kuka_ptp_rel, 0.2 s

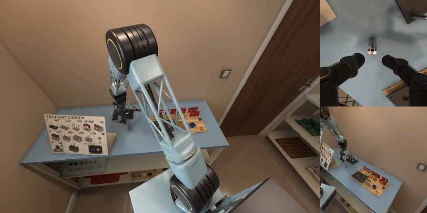R joints -13 34 -2 109 -1 36 72, 678 113 1008, 1 -2 -100, 48 -88 3, 30, tips 0 -28 176, 30 124 158, 0 25 178, -30 125 157. Torso joints 603. Base. Camera 12 165 1758, 63 -33 -70, -46 -89 0

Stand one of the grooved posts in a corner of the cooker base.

PTP_REL {A1 -0.05, A2 0.91, A3 -0.03, A4 0.29, A5 0.06, A6 -1.18, A7 0.01}
GRIP(29.9)
